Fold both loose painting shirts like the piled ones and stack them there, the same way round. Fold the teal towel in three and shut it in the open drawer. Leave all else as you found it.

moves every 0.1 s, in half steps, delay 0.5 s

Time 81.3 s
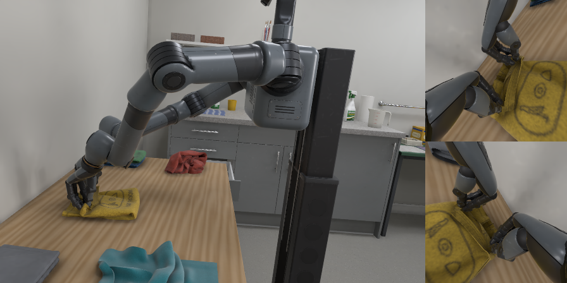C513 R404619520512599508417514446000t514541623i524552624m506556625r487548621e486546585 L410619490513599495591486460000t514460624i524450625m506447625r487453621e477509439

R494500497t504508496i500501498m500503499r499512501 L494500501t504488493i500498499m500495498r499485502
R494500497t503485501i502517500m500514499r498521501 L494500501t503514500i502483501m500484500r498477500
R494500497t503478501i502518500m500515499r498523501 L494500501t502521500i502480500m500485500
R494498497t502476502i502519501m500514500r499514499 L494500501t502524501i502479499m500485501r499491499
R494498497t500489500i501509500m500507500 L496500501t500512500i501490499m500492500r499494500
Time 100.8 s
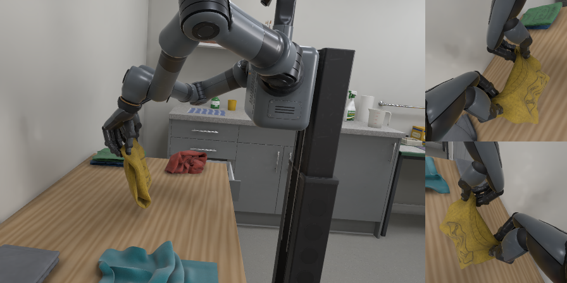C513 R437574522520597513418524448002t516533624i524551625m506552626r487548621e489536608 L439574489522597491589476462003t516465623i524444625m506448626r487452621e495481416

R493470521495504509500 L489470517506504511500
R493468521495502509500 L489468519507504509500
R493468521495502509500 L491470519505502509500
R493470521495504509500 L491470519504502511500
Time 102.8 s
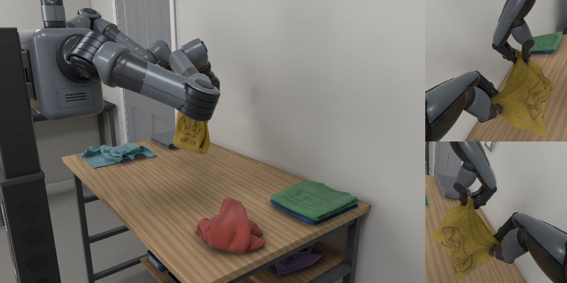C517 R493566585499600500544500590002t516534624i524552625m506552626r487548621e490543476 L474566611500600500401500486003t516465623i524444625m506448626r487452621e371488644

B500500453
B500500447
L500500500 B500500440
R500498497 L501500499 B500500435
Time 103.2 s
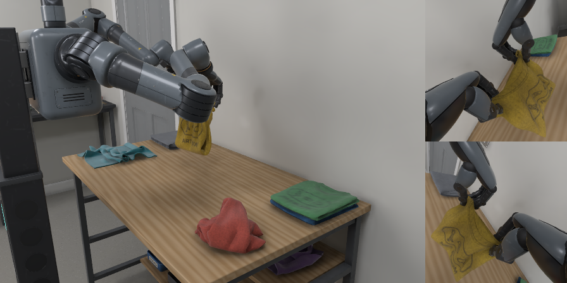C517 R496566579500600500549500587002t516534624i524552625m506552626r487548621e488543471 L478566606500600500400500491003t517465623i524444625m506448626r487452621e376488644

B500500430
B500500426
R500500497 B500500422
B500500419
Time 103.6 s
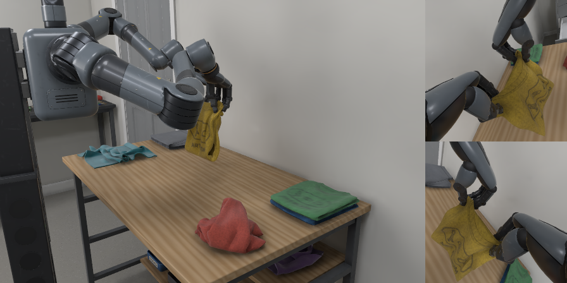C517 R504566560500600500561500579002t516534624i524552625m506552626r487548621e480543456 L490566589500600500400500506003t517465623i524444625m506448626r487452621e393488642

B500500417
L499500499 B500500417
B500500416
Rt509543477 B500500417
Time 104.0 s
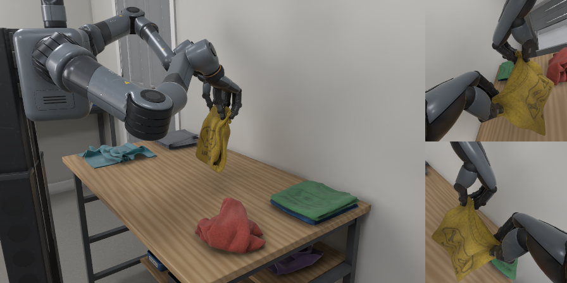C517 R509566535500600500575500566002t515534624i524551625m506552626r487548621e465543435 L501566566500600500403500525002t517465623i524443625m506448626r487452621e419488635

B500500418
B500500420
B500500423
B500500428
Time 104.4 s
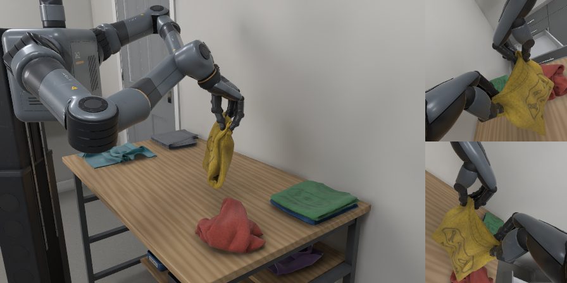C517 R508566497500600500590500543001t514534624i524551625m506553627r487548621e441543415 L510566529500600500414500550002t518464623i524443625m506448626r487452621e446488621

B500500432
B500500438
Rt510543477 B500500444
B500500450
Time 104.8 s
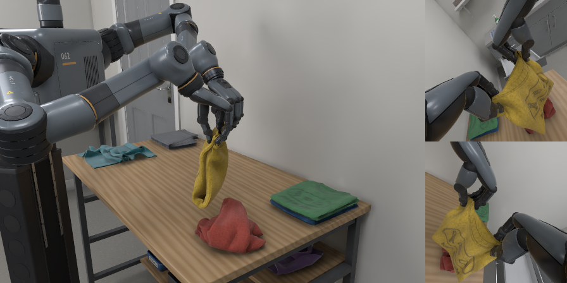C517 R499566465500600500598500520001t513534624i524551625m506553627r487548621e414543402 L508566496500600500428500570002t519464623i524443625m506448626r487452621e469488600

L502500504 B500500457
R501500501 B500500465
B500500473
R503498503 L503500503 B500500480
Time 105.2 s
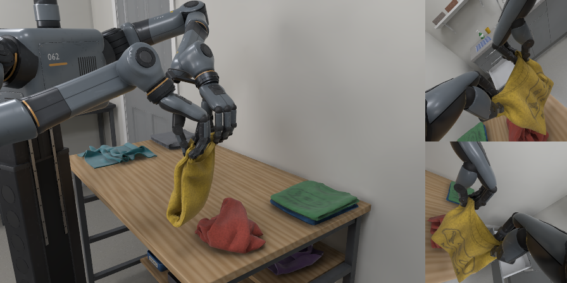C517 R487566443500600500600500502001t513534623i524551625m506553627r487548621e389543396 L502566472500600500442500581002t519464623i524443625m506448626r487452621e484488578

B500500488
L503500503 B502500496
B512500500
R501500501 B527500501
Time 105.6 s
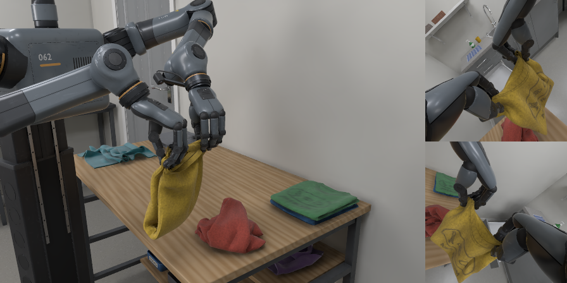C517 R476566429500600500599500489001t512535623i524551625m506554627r487548621e372543395 L494566456500600500453500588002t520464623i524443625m506449626r487452621e491488564

B538500501
B542500500
B538500500
B526500500
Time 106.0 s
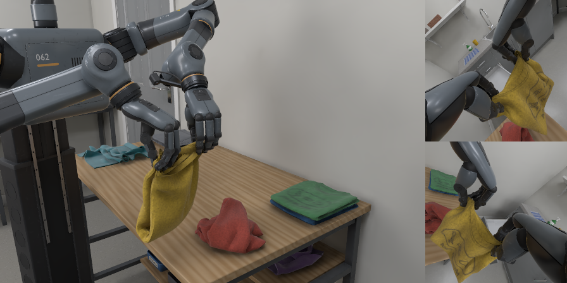C517 R473565425500600500599499485001t512535623i524551625m506554627r487548621e368543395 L492565451500600500457500590002t520464623i524443625m506449626r487452621e493488559

B511500502
B503500508
B502500518
B503500531
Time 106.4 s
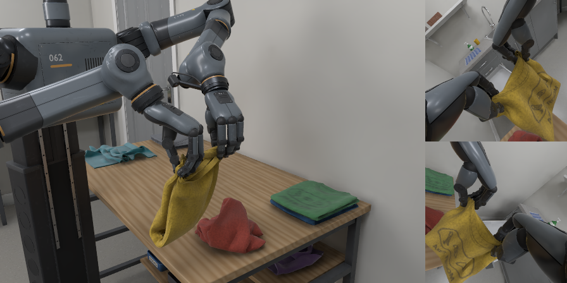C517 R487566415500600500599500485001t512535623i524551625m506554627r487548621e380543387 L506566441500600500457500590002t520464623i524443625m506449626r487452621e504488550

R510504498 L508504500 B506500542
L517510497 B509500552
L511506500 B510501559
B511501566
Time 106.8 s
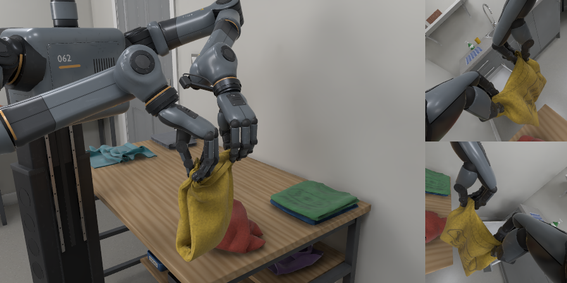C517 R491566413500600500599500486001t512535623i524551625m506554627r487548621e386543382 L510566440500600500456500590002t520464623i524443625m506449626r487452621e510488547

R493494507500498500500 B512501572
B512501575
R503500500 B513501579
L504502501 B513501579
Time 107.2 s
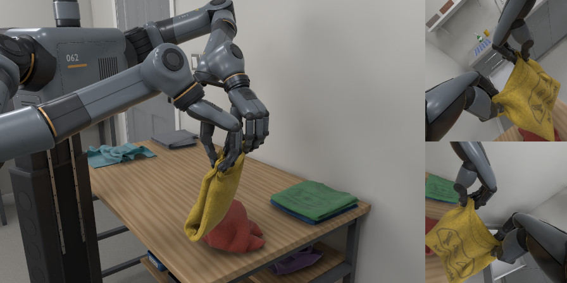C517 R503566424500600500600500497001t512535623i524551625m506554627r487548621e403543381 L519566452500600500446500584002t520464623i524443625m506449626r487452621e506488559

L503502503 B513501578
B513501575
B512501570
B510501564
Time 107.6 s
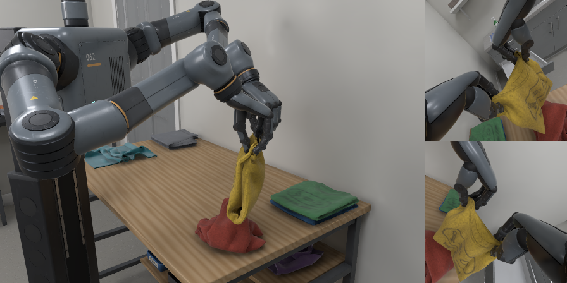C517 R524565451500600500598500522001t513535623i524551625m506554627r487548621e433543384 L533565482500600500428500569002t519464623i524443625m506449626r487452621e496488580

L500500497t505459478 B509501557
B508501548
R498498496 B507501537
B505501527
